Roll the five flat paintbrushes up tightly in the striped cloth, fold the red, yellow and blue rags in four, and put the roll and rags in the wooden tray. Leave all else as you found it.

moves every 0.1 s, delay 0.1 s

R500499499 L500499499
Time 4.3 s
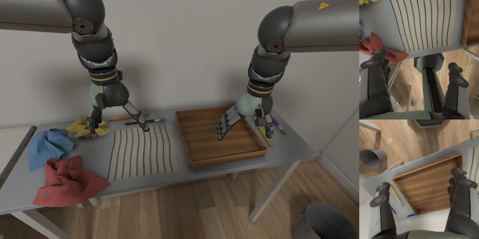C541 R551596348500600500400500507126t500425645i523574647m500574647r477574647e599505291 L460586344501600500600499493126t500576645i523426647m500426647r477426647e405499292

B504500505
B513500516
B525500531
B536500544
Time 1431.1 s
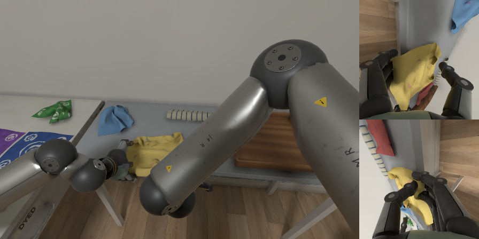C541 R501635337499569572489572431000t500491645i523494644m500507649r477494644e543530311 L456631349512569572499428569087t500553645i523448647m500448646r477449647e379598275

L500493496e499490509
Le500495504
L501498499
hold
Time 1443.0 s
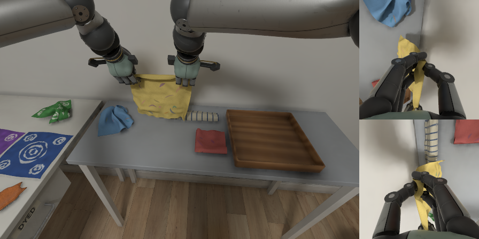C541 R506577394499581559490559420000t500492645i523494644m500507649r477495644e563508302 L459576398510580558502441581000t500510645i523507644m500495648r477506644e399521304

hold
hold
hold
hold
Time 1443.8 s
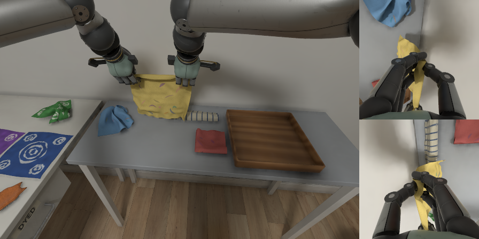C541 R506577394499581559490559420000t500492645i523494644m500507649r477495644e563508302 L459576398510580558502441581000t500510645i523507644m500495648r477506644e399521304

hold
hold
hold
hold
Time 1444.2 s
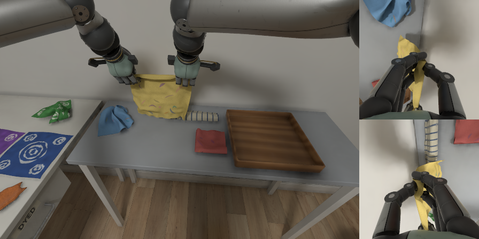C541 R506577394499581559490559420000t500492645i523494644m500507649r477495644e563508302 L459576398510580558502441581000t500510645i523507644m500495648r477506644e399521304

hold
R501502498499500500500 L501501498499500501500
R501506498 L501505497
R501512497498500501500 L501512497499499500500
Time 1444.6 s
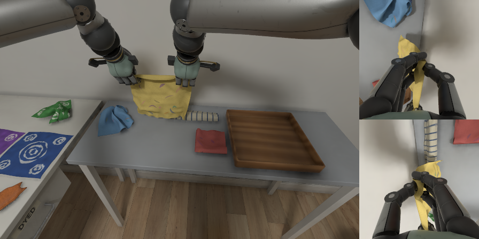C541 R506577394499581559490558419000t500492645i523494644m500507649r477495644e563508303 L459577397510581558502442581000t500510645i523507644m500495648r477506644e400521304

R500517495497500501500 L501517495498499500500
R499517488497500500500 L501517488497500501500
R499515480498500500500 L500515480497500501500
R499511475498500500500 L499511474498500501500
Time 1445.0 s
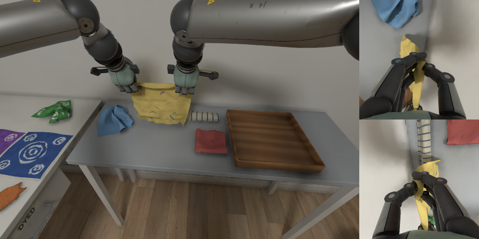C541 R506585391499583555490555417000t500492645i523494644m500507649r477495644e564510304 L459584394509583555502445583000t500510645i523507644m500495648r477506644e399524305

R499508473 L499508472498500500500
R499508473498500500500 L499509473498500500500
R498511474 L499511474e491502494
R499513476498500500500 L499513476498501501500
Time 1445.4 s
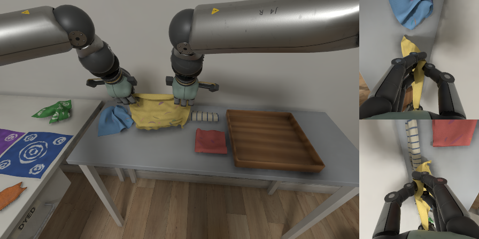C541 R505589380499585553490553416000t500492645i523494644m500507649r477495644e568510304 L458589383509584553502447585000t500510645i523507644m500495648r477506644e394526302

R499515477498500500500 L499514477
R499517477498500500500 L499517477497500500500
R499517478498500500500e501503501 L499517478497500500500
R499517479497500500500 L499517479
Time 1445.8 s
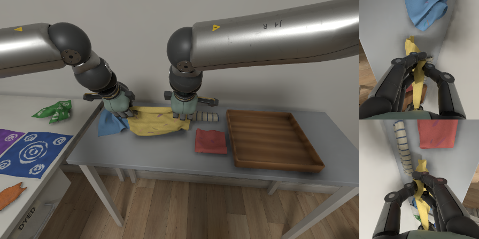C541 R504596370499586551490551414000t500492645i523494644m500507649r477495644e570511304 L458596373508586550503449586000t500510645i523507644m500494648r477506644e390527300

R499518478 L499518478498500501500
R499517478498499500500 L499517478
R499517478498499500500 L499517478498500500500
R499517479498500500500 L499518478497500500500
